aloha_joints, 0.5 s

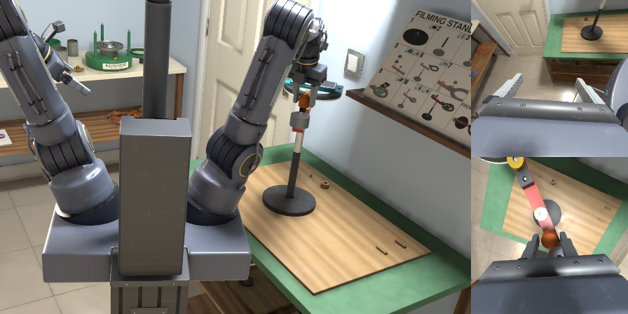R joints 54 -7 26 101 -19 64 16, 345 -449 1172, 16 -14 -98, -65 -76 0, 42. L joints 7 -14 -8 121 32 54 77, 371 205 1193, 46 -61 -64, -87 -45 -20, 110. Torso joints 586. Base. Camera -1135 33 1717, 88 -18 -44, -15 -98 10
[0.126, -0.248, -0.134, 2.114, 0.561, 0.947, 1.335, 1.00, 0.942, -0.126, 0.448, 1.759, -0.325, 1.123, 0.280, 0.38, 0.586, 0.000, 0.000, 0.000]

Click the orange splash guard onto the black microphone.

[0.126, -0.249, -0.135, 2.115, 0.561, 0.947, 1.334, 1.00, 0.924, -0.171, 0.444, 1.694, -0.297, 1.221, 0.256, 0.75, 0.586, 0.000, 0.000, 0.000]
